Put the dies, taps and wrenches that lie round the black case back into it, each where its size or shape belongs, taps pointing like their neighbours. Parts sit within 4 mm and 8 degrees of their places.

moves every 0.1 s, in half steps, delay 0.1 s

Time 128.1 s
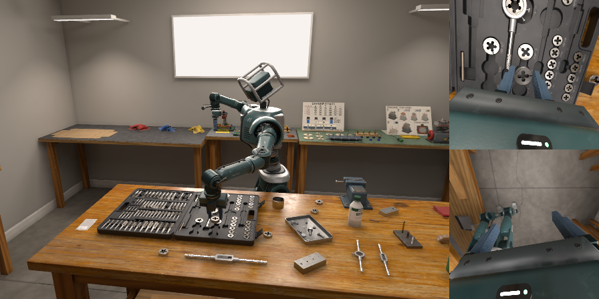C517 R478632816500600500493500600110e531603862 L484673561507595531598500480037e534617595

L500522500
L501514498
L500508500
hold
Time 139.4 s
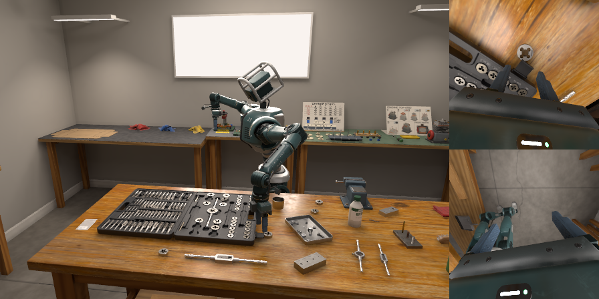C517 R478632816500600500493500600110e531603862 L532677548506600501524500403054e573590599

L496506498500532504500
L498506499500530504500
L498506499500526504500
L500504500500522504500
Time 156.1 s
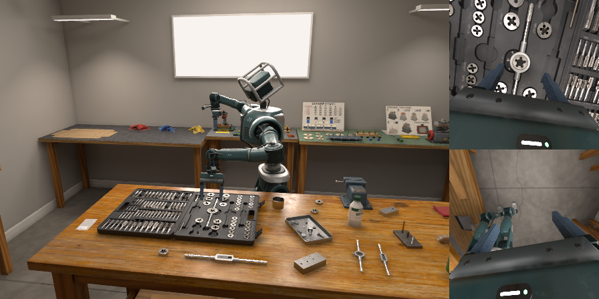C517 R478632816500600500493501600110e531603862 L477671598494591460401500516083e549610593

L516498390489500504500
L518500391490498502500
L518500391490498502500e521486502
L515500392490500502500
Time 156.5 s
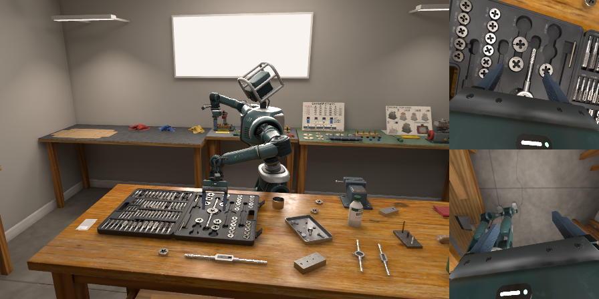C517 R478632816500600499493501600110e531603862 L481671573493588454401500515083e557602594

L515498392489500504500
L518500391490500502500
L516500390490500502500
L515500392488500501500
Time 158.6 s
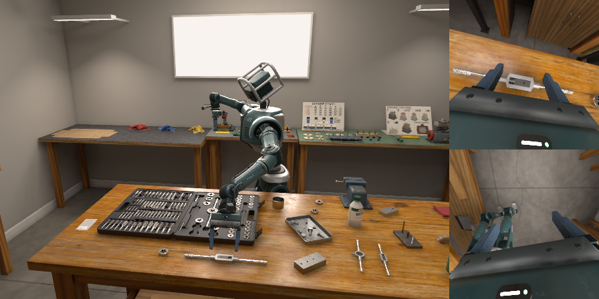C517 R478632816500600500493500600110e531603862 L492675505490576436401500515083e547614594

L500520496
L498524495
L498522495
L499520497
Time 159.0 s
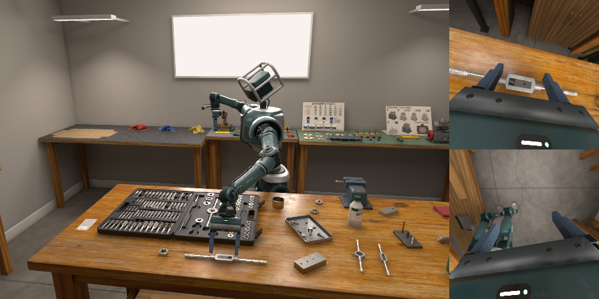C517 R478632816500600500493500600110e531603862 L492679504490577436401500515083e545616594

L500520500
L500518500499500502500
L500518500
L499518502
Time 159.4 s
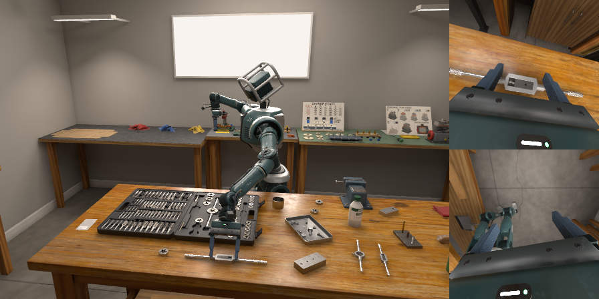C517 R478632816500600500493500600110e531603862 L492683504490576436401500515083e543618594

L499518502
L501510503
L502504505
L501500507
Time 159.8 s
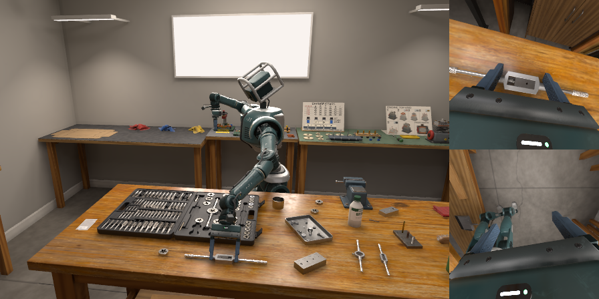C517 R478632816500600500493500600110e531603862 L492686505490576436401500515083e543619594

L501500507
hold
hold
hold
L499500502501500498460
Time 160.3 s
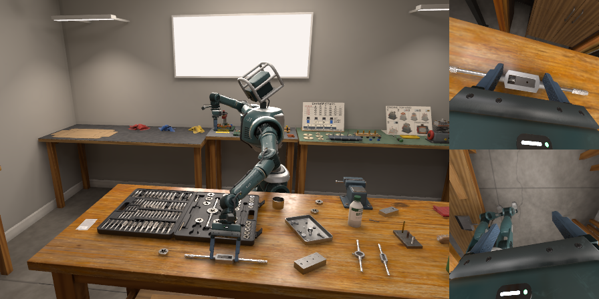C517 R478632816500600500493500600110e531603862 L492686506490576436401500515083e544618594

L499500502501500498460
L500502500500500500460
L500502500502500501460
L500502500502500501490
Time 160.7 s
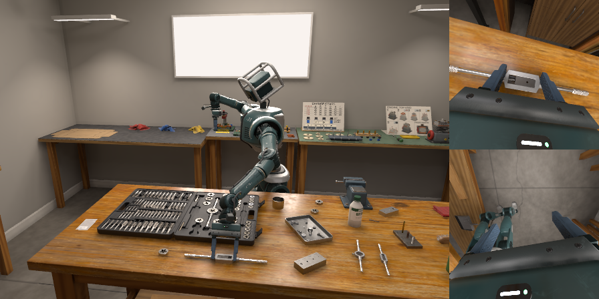C517 R478632816500600500493501600110e531603862 L492686506490576436401500515070e544618594

L500502500500500500490
L500502500499500502490
hold
hold
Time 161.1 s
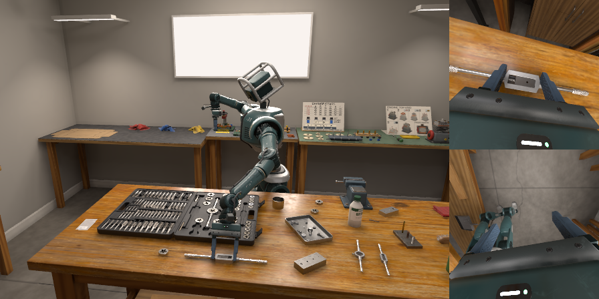C517 R478632816500600500493501600110e531603862 L492686506490576436401500515070e544618594

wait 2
L500490500500500500500
L500474500
L502448501500504500500
L503430513500508500500
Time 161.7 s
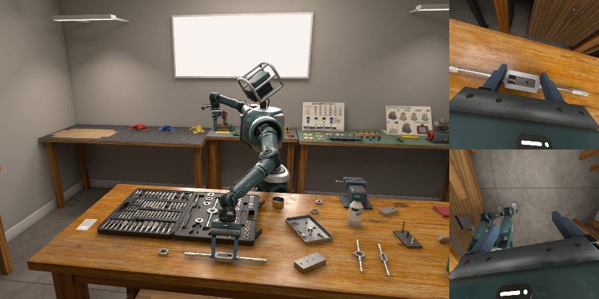C517 R477632815500600500493500600110e531603862 L492681506489577437401500517070e546615594

L506432543497514501500
L507448572495522502500
L509474596493526501500e571416510
L508492606492528503500
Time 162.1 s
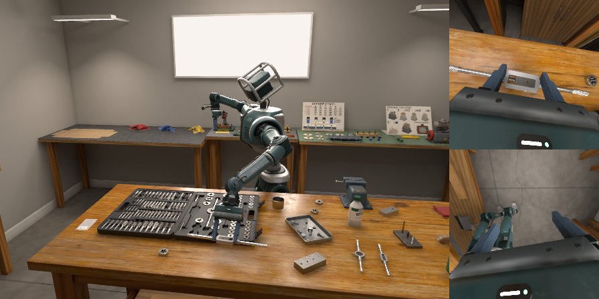C517 R478632816500600500493500600110e531603862 L493671517481575436404500529070e557602594

L502500608492530503500
L500500609492532503500
L491500609494534504500
L484500606496536505500
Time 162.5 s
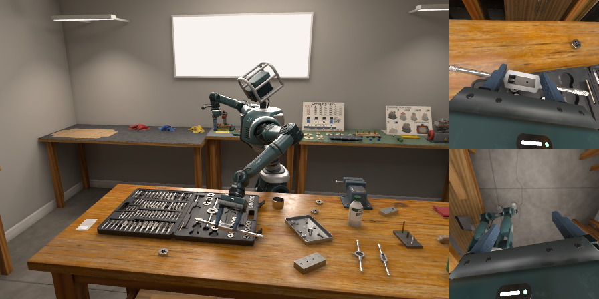C517 R478632816500600500493500600110e531603862 L493671541465570438413500550070e568589597

L476500598496538503500e524494510
L469500590499538502500e519498507
L464498583503538499500e507498504
L463498575502536496500e497494501
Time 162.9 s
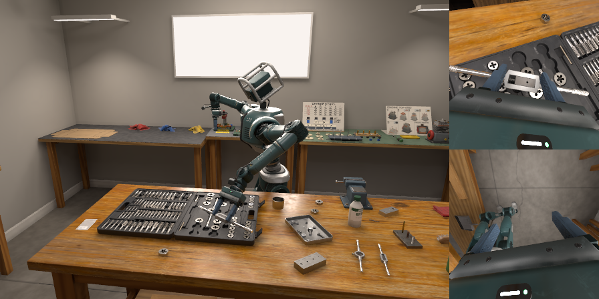C517 R478632816500600500493500600110e531603862 L486671563446569452433500574070e574586600

L458496571502536496500
L456498567502538496500
L455496560502536496500
L455498556503536495500
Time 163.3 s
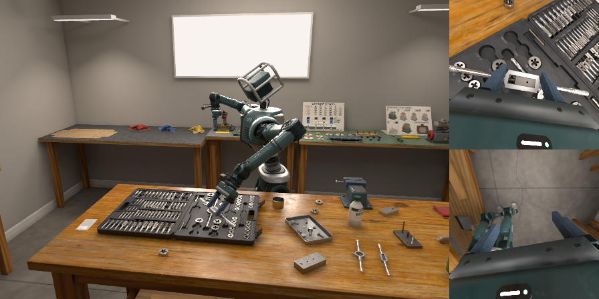C517 R478632816500600500493500600110e531603862 L478671576438571467453500588070e571585600

L452496552503536495500
L452496548501536494500
L453496546501536494500
L452494543500534496500
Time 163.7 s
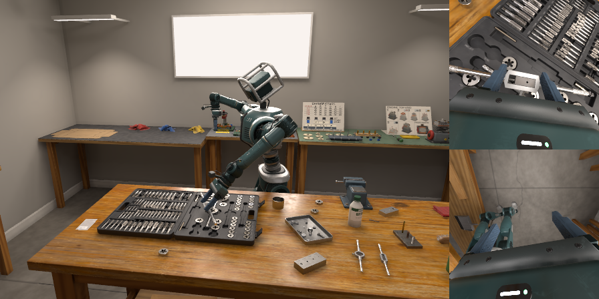C517 R478632816500600500493500600110e531603862 L468671587435575486479500598070e561580599

L454494540499532497500
L460496536499530497500
L464498532500526500500
L469500527500522500500
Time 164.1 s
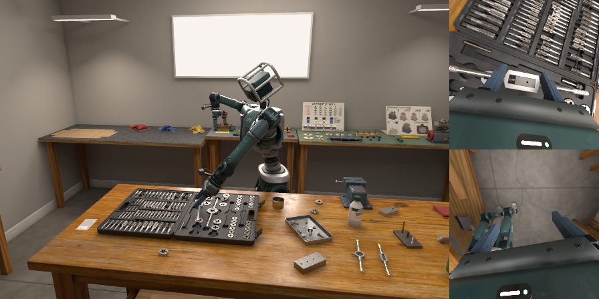C517 R477632816500600500493500600110e531603862 L457671597435576503504500600070e541572603

L476506522498518499500
L480512517498512499500
L488514510500506500500
L496512503500504500500
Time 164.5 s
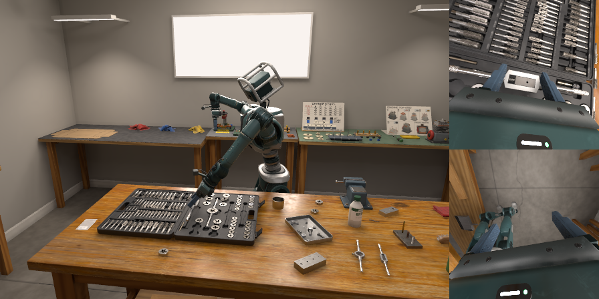C517 R478632816500600500493500600110e531603862 L453673600436577509514500599070e535572603

L500506500
hold
hold
hold
hold
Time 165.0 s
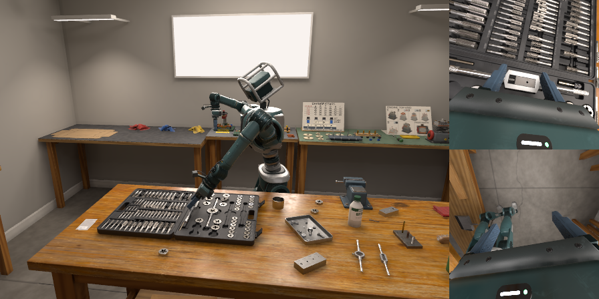C517 R478632816500600500493500600110e531603862 L453675600437577510515500599070e534574603

L504510502499500502500
L506520505500500504500
L505520504
L502514501
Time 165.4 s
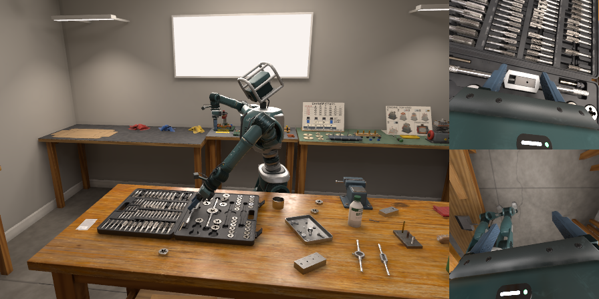C517 R478632816500600500493500600110e531603862 L453678601435575510515500599070e537578600

L502512501
L502510501
hold
hold
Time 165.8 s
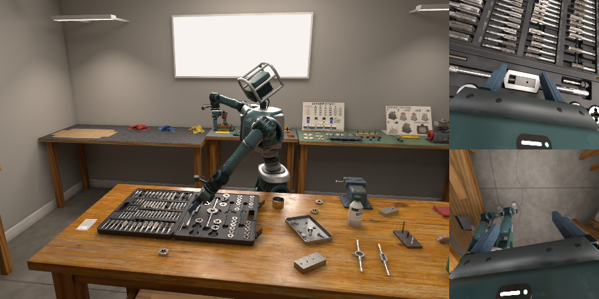C517 R478632816500600500493500600110e531603862 L454681601435575510515500599070e538581599

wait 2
L500498500
L500500500500500500510
L500500500500500500508
hold
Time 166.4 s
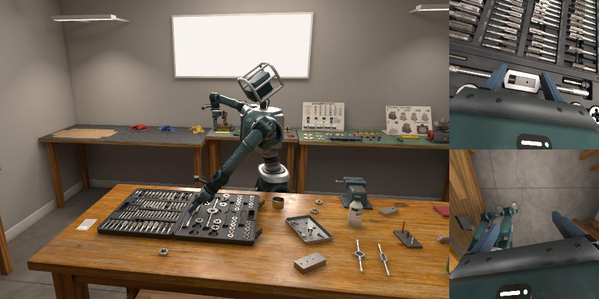C517 R478632816500600500493500600110e531603862 L453681601435575510515500599074e538582599

hold
L502498501
L500490500
L500478500
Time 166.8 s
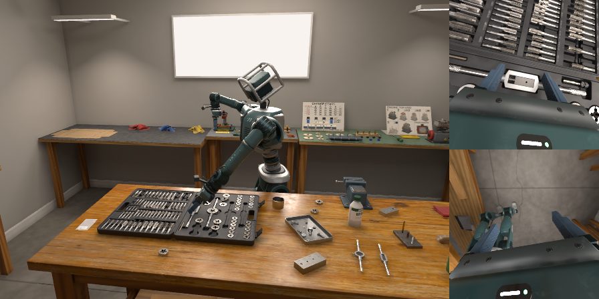C517 R478632816500600500493500600110e531603862 L454680601435575510515500599078e538581599

L500464500e488456521
L500456500e487448527
L500454500e491450527
L500462500500500500460e494462522
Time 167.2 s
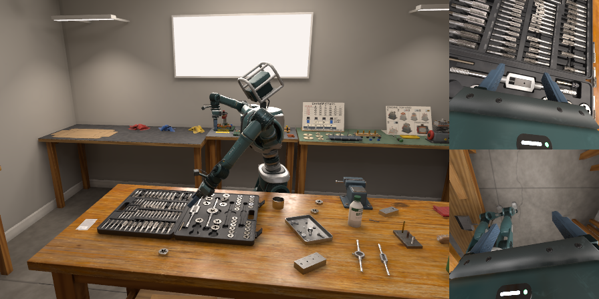C517 R478633816500600500493500600110e531603862 L454672601435575510515500599078e536573603

L500472500e497472516
L500486500e497486510
Le498496504
hold
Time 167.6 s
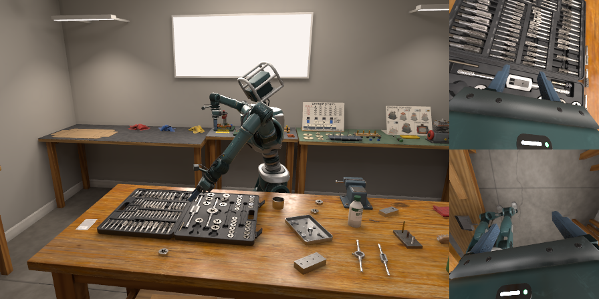C517 R478633816500600500493500600110e531603862 L454667601435575510515500599054e535567606

L500500500
hold
hold
hold
B496501505
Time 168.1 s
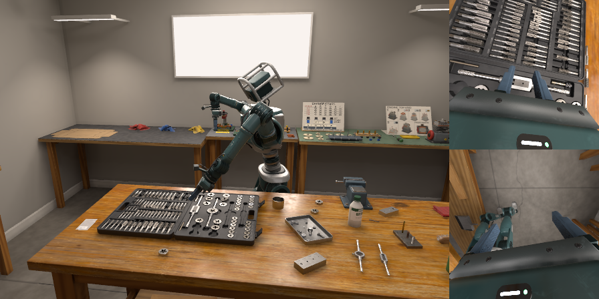C517 R478632816500600500493500600110e531603862 L453667601435575510515500599038e535567606

B485505519
B471509538
B461511551
B458511554
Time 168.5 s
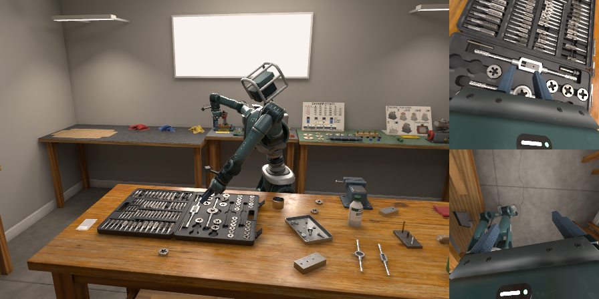C517 R479633807501600499485501599110e529603858 L472668591435576505508500600038e548567604

B463510548
B474508534
B488504516
B491504513
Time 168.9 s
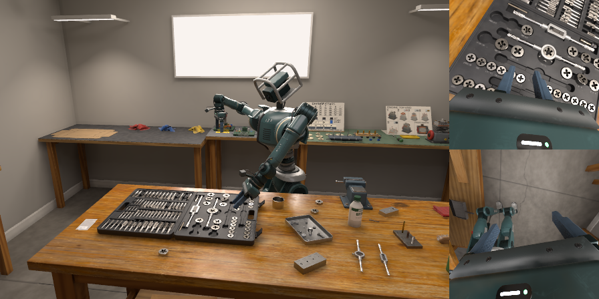C517 R486632794500600500472500596110e527603850 L506667578434575497495500600038e585567600

B483509526
B469515544
B461519553
B462519552
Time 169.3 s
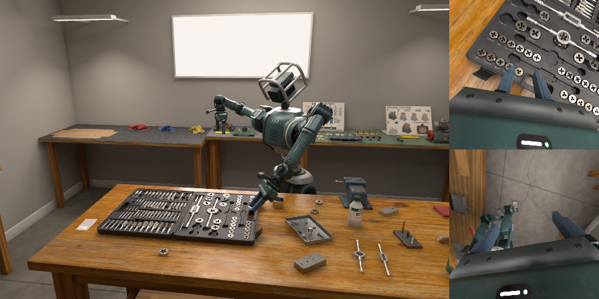C517 R489633783501600500464501593110e526603844 L529668570435576490485500599038e601567600

B470515541
B483508524
hold
hold
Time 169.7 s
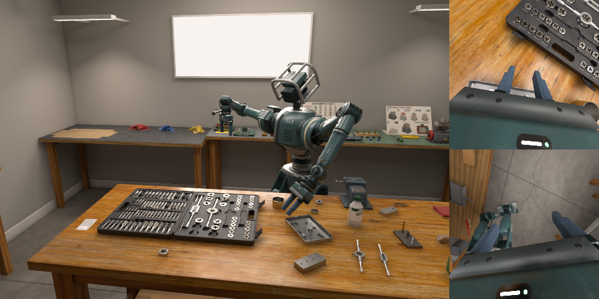C517 R497632771500600500454500589110e526603834 L559667564436575484475500597038e631567601

hold
hold
hold
hold
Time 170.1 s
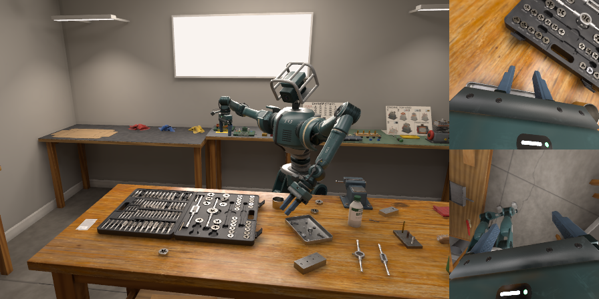C517 R495632771500600500454500589110e526603834 L557667564436575484476500597038e630567601

hold
hold
hold
L506490496
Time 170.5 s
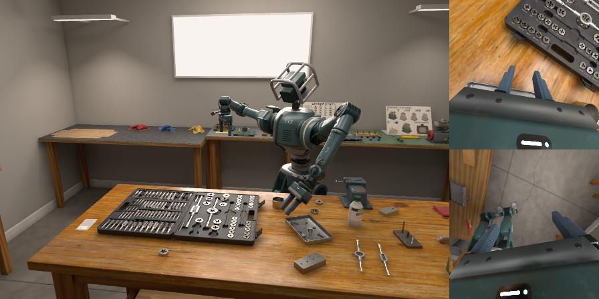C517 R495632771500600500454500589110e526603834 L557667564436575484476500597038e630567601

L516482490500498500500
L537482476501490498500
L559488462501482498500
L577492449502474496500
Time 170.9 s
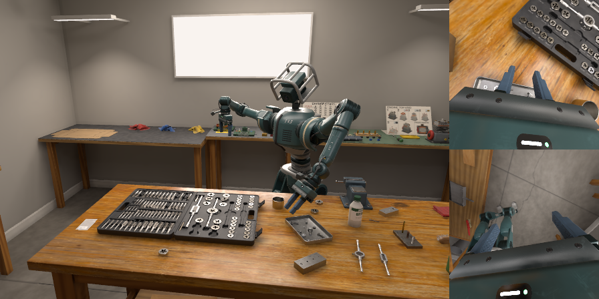C517 R495632771500600500454501589110e526603834 L563664560438576481471500596038e630564603

L592498440502470496500e514488512
L596500436502468496500
L596500436503466495500
L597500434503466495500
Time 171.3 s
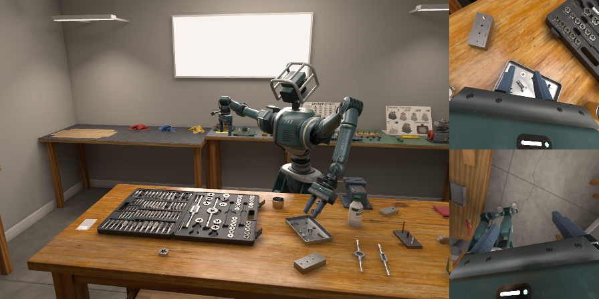C517 R495632771500600500454501589110e526603834 L582664547446578469450499587038e634561605

L598500437503466495500
L598500437503468495500e485504495
L596500436503468495500e478508489
L596500436504466497500e478516485
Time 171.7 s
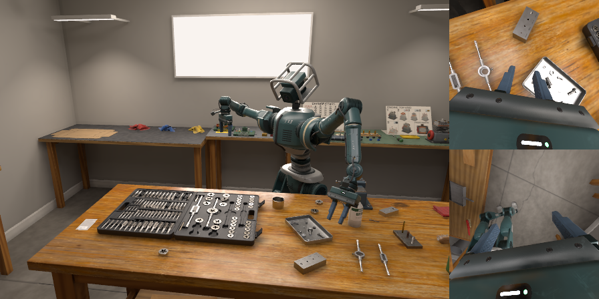C517 R495632771500600500454501589110e526603834 L604664534458581459430500571038e633561605

L595500438504466497500
L595500438504466497500
L594502437504468497500
L586508442504470497500
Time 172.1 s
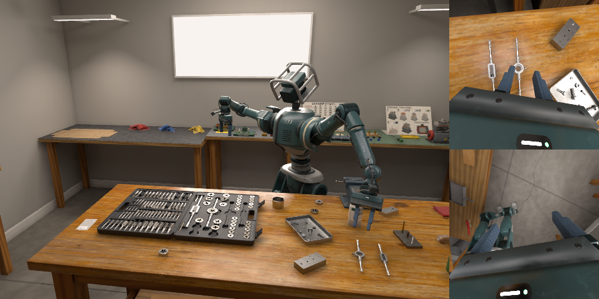C517 R495632771500600500454501589110e526603834 L628664518472583452413499549038e629568600

L578514449504472497500e490550471
L562526459504476497500
L546536469503480499500
L528542480501484498500
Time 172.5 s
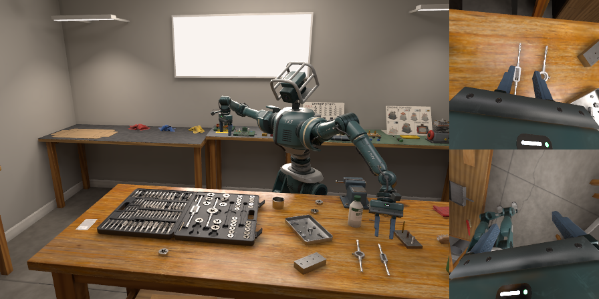C517 R495632771500600500454501589110e526603834 L641668510482585450406500534038e627577595

L513540491501490498500
L504530497500494500500
L500520500
L497510501
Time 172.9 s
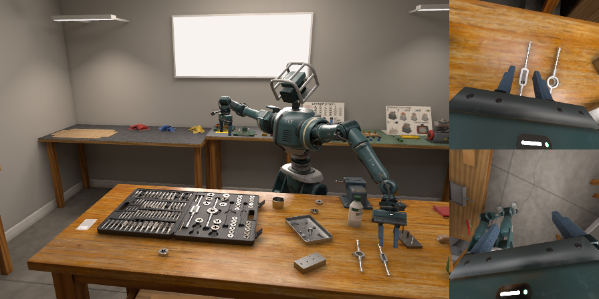C517 R495632771500600500454501589110e526603834 L644675508486585450404500527038e629584593

L498504499
hold
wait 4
L497500501
hold
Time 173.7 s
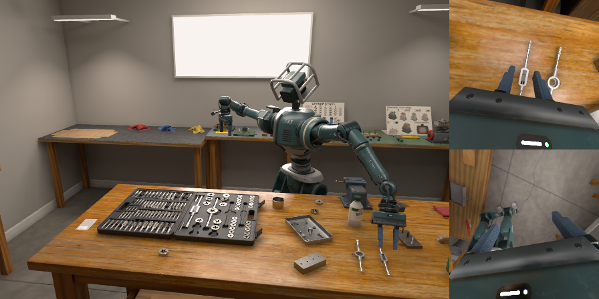C517 R495632771500600500454500589110e526603834 L644676508486585450404500527038e629585592

hold
hold
L496508503
L495518506501502498500
L496524509
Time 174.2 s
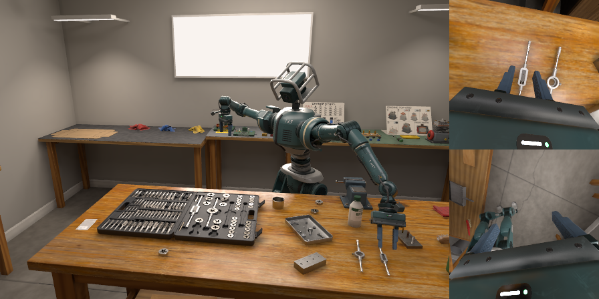C517 R495632771500600500454500589110e526603834 L643677508486585449404500527038e629585592

L496524507500502500500
L498522504
L500520500
L500518500
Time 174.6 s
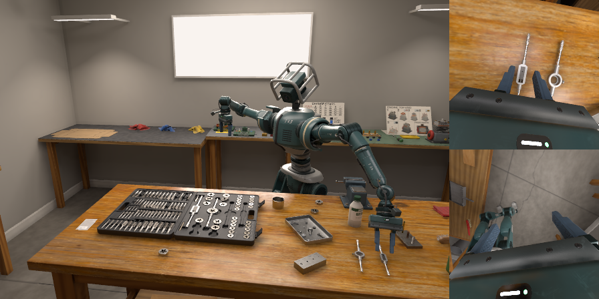C517 R495632771500600500454500589110e526603834 L642682510485585450404500528038e631587592

L500518500
L502518501
L500516500
L500510500
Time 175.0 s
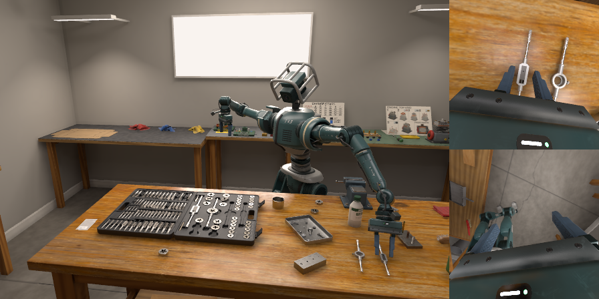C517 R495632771500600500454500589110e526603834 L642686510485585450404500528038e633591591

hold
hold
L500500500500500500462
hold
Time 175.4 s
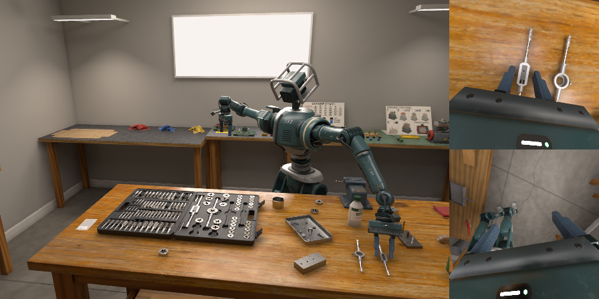C517 R495632771500600500454500589110e526603834 L642687510485585450404500528038e633591591

hold
hold
hold
hold
